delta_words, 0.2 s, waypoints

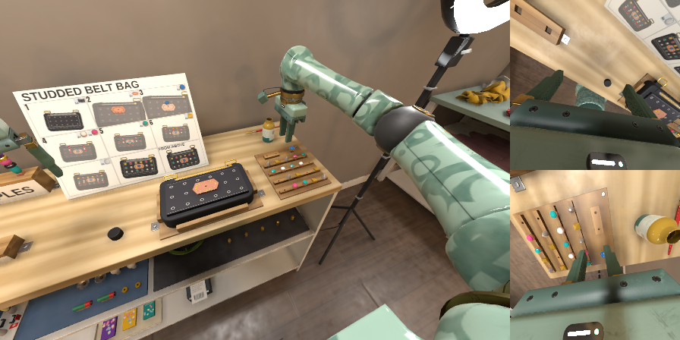R 103 343 522, -1 100 -1, -37 0 93, 31. L -455 261 227, 0 100 0, 74 0 67, 110. Base. Camera 1282, 0 70 72, 100 0 0

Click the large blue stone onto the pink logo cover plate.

R right 30 down 17 away 26 tipaway 0 L right 0 B500500500
